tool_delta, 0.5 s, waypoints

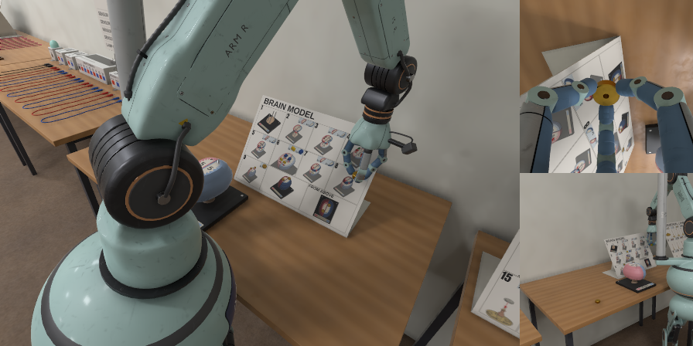R 267 406 581, 0 100 0, -98 0 -19, 24, tips 0 -20 147, 17 10 146, -18 10 147. Base. Camera 598, 2 58 81, 100 -4 0

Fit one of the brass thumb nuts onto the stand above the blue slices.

R500500500500500500485t500512495i487492494m514489492 B447525500
